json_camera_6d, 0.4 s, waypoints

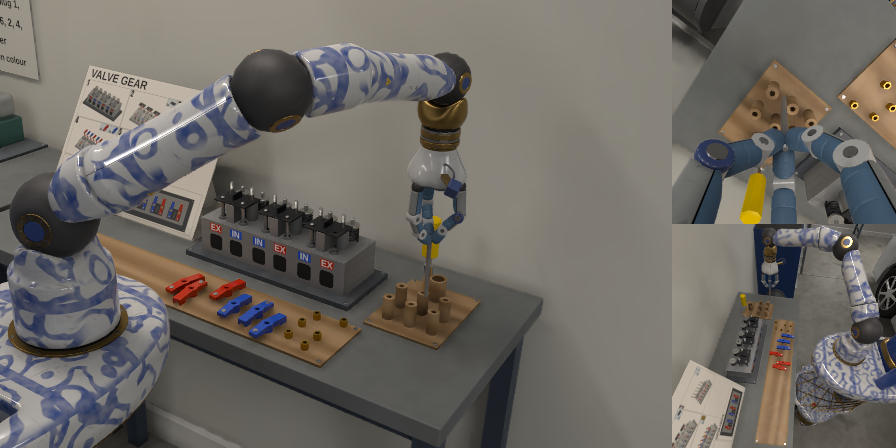R 151 16 1272, -3 91 42, -93 -19 33, 2, tips 0 -8 147, 8 4 147, -8 5 147. Base. Camera 737, 4 -90 -43
{"arm": {"position": [0.151, 0.016, 1.272], "rotation": [-0.375, 0.381, -0.845, -0.926, -0.188, 0.327], "gripper": 0.002, "thumb": [0.000, -0.008, 0.147], "index": [0.008, 0.004, 0.147], "middle": [-0.008, 0.005, 0.147]}, "base": [0.000, 0.000, 0.000]}

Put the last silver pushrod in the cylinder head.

{"arm": {"position": [0.052, -0.076, 1.336], "rotation": [-0.375, 0.384, -0.844, -0.926, -0.196, 0.323], "gripper": 0.000, "thumb": [0.000, 0.003, 0.141], "index": [-0.006, -0.004, 0.137], "middle": [0.006, -0.004, 0.138]}, "base": [0.000, 0.000, 0.000]}
